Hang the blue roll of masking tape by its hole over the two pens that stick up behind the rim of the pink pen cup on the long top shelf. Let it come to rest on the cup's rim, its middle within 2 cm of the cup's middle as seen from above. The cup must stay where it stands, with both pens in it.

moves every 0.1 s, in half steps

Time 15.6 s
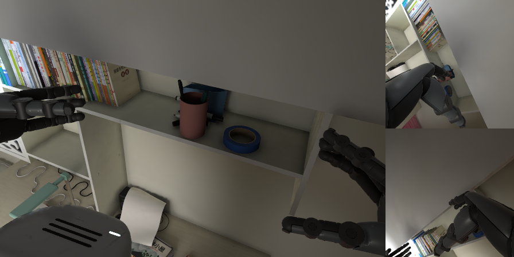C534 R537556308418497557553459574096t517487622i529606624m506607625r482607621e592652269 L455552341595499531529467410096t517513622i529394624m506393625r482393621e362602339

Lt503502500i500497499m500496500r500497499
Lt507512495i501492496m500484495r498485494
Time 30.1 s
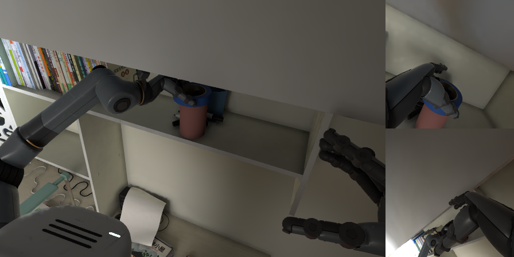C534 R537556308418497558553459574096t517487622i529606624m506607625r482607621e592652269 L501587427593537508500521402096t509496625i531373612m506363615r480378614e385621372

hold
hold
hold
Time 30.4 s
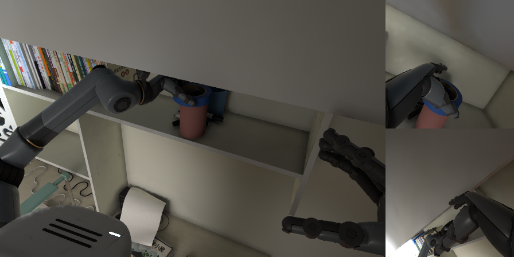C534 R537556308418497557553459574096t517487622i529606624m506607625r482607621e592652269 L501587427593537508500521402096t509496625i531373612m506363615r480378614e385621372

hold
hold
Lt509504500r499492495
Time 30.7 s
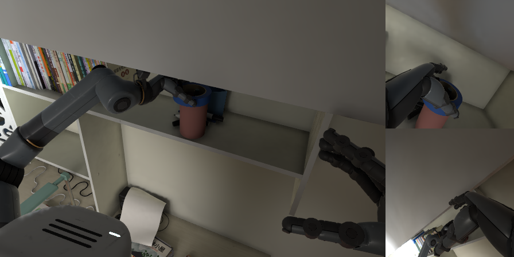C534 R537556308418497557553459574096t517487622i529606624m506607625r482607621e592652269 L501587427593537508500521402096t509496625i531373612m506363615r480378614e385621372

Lt508512498
Lt508517496r499492495
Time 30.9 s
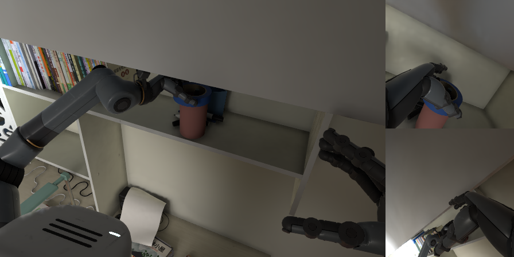C534 R537556308418497558553459574096t517487622i529606624m506607625r482607621e592652269 L501587427593537508500521402096t516502624i531373612m506363615r480371611e385621372

Lt508519495r499492494
Lt506517495r499492494
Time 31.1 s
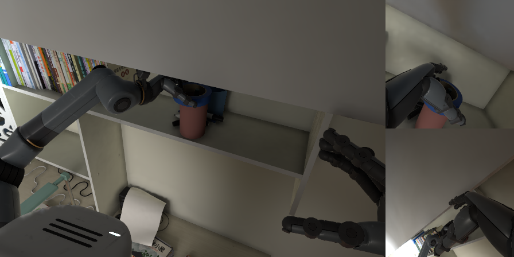C534 R537556308418497558553459574096t517487622i529606624m506607625r482607621e592652269 L501587427593537508500521402096t520513621i531373612m506363615r479367608e385621372

Lt503513495r499493494
Lt499511495r499495496
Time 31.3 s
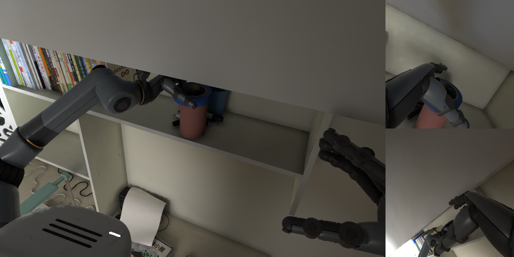C534 R537556308418497558553459574096t517487622i529606624m506607625r482607621e592652269 L501587427593537508500521402096t522522618i531373612m506363615r479363604e385621372

Lt498509495
Lt498507496
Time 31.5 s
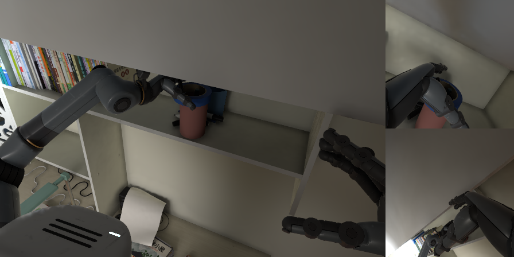C534 R537556308418497558553459574096t517487622i529606624m506607625r482607621e592652269 L501587427593537508500521402096t520527616i531373612m506363615r479361603e385621372

hold
hold
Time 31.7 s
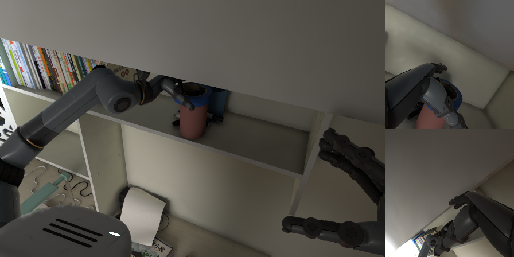C534 R537556308418497558553459574096t517487622i529606624m506607625r482607621e592652269 L501587427593537508500521402096t520530614i531373612m506363615r479361603e385621372

hold
Lt500501499
L500500502
hold
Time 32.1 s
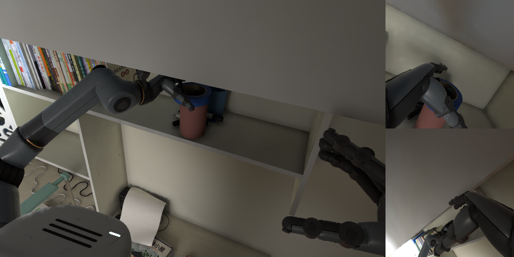C534 R537556308418497558553459574096t517487622i529606624m506607625r482607621e592652269 L501587428593537508500521402096t519531613i531373612m506363615r479361603e386621372

hold
Lt500501500
hold
L496498499t500501500
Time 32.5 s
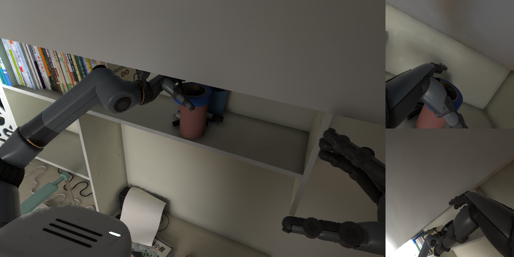C534 R537556308418497558553459574096t517487622i529606624m506607625r482607621e592652269 L501587428593537508500521402096t520529615i531373612m506363615r479361603e386621372

L476496496
L453496492
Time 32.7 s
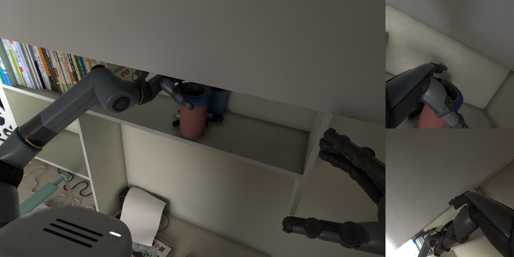C534 R537556308418497558553459574096t517487622i529606624m506607625r482607621e592652269 L500587428593537508500521402096t520527616i531373612m506363615r479361603e384621371

L430494482
L416492469t499504497
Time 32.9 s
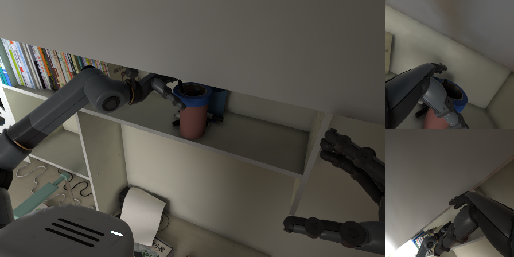C534 R537556308418497557553459574096t517487622i529606624m506607625r482607621e592652269 L493587426593537508500521402096t520527616i531373612m506363615r479361603e378621367

L418494447500500500500
L431498429
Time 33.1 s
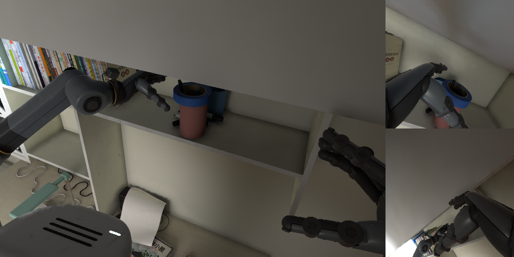C534 R536556309418497557553459574096t517487622i529606624m506607625r482607621e592652269 L483586421593536508501521402096t519530614i531373612m506363615r479361603e370618358

L455500431e440436392
L478504441500502502500e466406380
